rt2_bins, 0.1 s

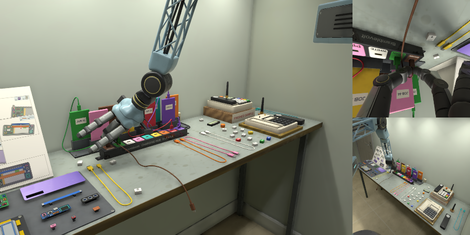R 489 750 894, 26 62 -74, -85 50 13, 1, tips 0 -10 177, 30 123 159, 0 14 179, -30 126 155. Base. Camera -398 589 1231, 95 -9 -29, -9 -100 0

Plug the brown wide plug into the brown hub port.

0 128 128 128 128 128 128 240 128 124 128 128 128 128 128 128 128 128 128 128 128 128 128
